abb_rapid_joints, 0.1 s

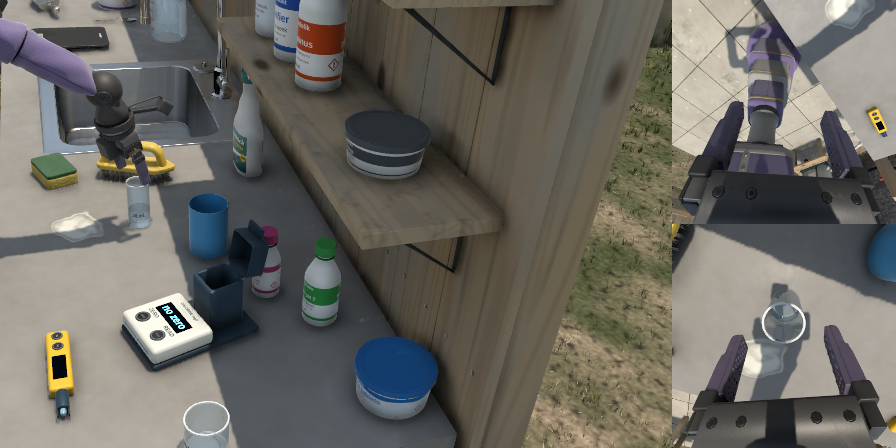R joints 100 -14 132 69 74 43 147, 465 -255 124, 24 -8 -97, -31 -95 0, 68. L joints 105 9 -85 89 103 -97 81, 326 -37 308, 0 0 -100, 0 -100 0, 68. Torso joints 522. Camera -522 -1073 826, 78 32 -54, 42 -90 9
T_ROB_R: MoveAbsJ [99.9,-14.0,132.5,69.5,74.5,43.3,147.3], vmax, fine, tool0;
T_ROB_R: g_MoveTo 68.0;
T_ROB_L: MoveAbsJ [105.3,9.3,-84.9,88.7,103.3,-97.4,80.9], vmax, fine, tool0;
T_ROB_L: g_MoveTo 68.0;
Set_torso [521.6];

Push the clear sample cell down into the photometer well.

T_ROB_R: MoveAbsJ [94.4,-11.3,131.2,61.3,73.5,43.2,151.3], vmax, fine, tool0;
T_ROB_R: g_MoveTo 60.0;
T_ROB_L: MoveAbsJ [105.3,9.3,-84.9,88.8,103.4,-97.5,81.0], vmax, fine, tool0;
